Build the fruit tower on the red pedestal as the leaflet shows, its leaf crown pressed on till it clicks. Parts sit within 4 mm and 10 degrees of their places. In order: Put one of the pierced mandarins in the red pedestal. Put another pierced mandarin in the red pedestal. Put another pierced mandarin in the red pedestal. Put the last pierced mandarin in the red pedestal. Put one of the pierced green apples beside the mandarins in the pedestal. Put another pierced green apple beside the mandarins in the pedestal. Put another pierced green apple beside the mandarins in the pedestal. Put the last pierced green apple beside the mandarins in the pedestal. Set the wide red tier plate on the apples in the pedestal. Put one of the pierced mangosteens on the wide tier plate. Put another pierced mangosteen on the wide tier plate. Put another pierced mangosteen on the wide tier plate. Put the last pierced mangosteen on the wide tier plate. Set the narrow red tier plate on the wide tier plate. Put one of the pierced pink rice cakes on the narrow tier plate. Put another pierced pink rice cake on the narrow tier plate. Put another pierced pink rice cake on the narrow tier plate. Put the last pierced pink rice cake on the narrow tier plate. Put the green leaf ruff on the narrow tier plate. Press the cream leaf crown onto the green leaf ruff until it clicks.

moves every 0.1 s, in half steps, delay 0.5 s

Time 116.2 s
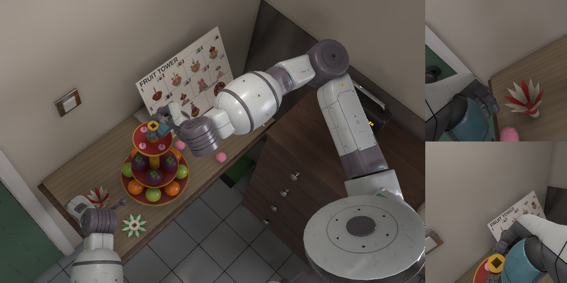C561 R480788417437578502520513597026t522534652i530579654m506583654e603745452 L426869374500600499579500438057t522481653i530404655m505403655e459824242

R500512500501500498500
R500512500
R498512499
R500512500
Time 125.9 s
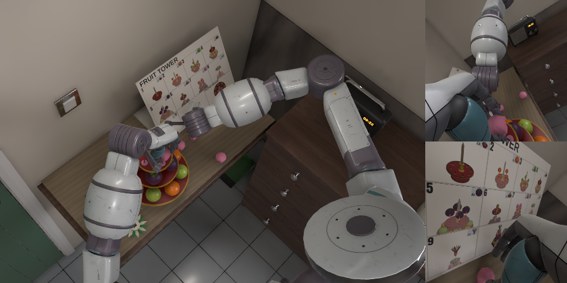C561 R512868467500600500514500599043t522526653i530589654m506590654e616774462 L489811408500600500438500422030t521467653i531416654m505417654e453810293

R502500501 Lt502484496m501505499
hold
hold
R501520498t500498500i500503500m500502500 L494518506
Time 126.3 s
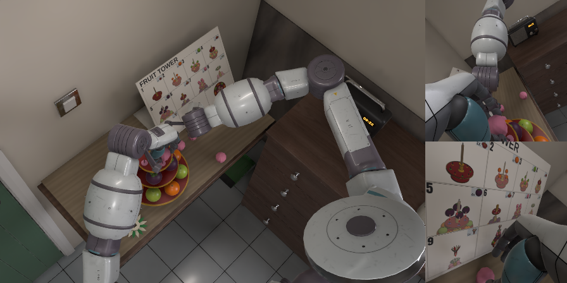C561 R512868467500600500514500599043t522526653i530589654m506590654e616774462 L489811408500600500438500421030t521467653i531416654m505417654e453810293

R499540497t500497500i500504500m500503500 L488536511
R499552497 L489542509
R497548501 L494536506
R500538500 L497534501
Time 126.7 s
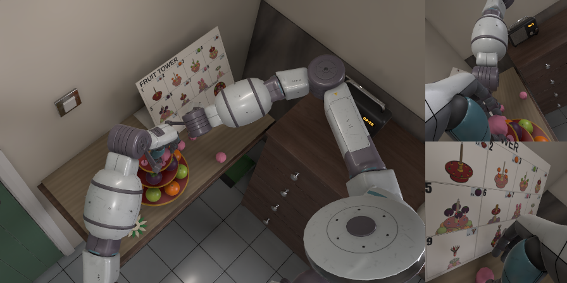C561 R512868467500600500514500599043t522526653i530589654m506590654e616774462 L489811408500600500438500421030t521467653i531416654m506416654e453810293

R501528498 L501534498
R500512500 L501532498
L500530500
L500518500
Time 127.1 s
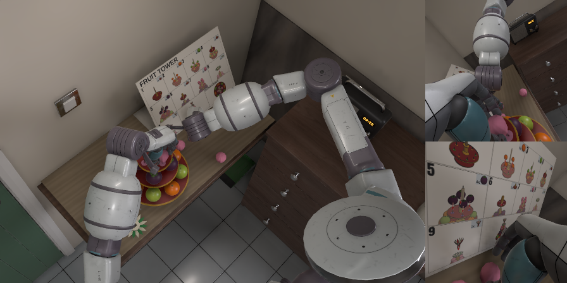C561 R512876467500600500514500599049t521524653i530593654m506593654e615778462 L487818410500600500438500421030t521467653i531416654m506416654e453813293

hold
hold
hold
hold
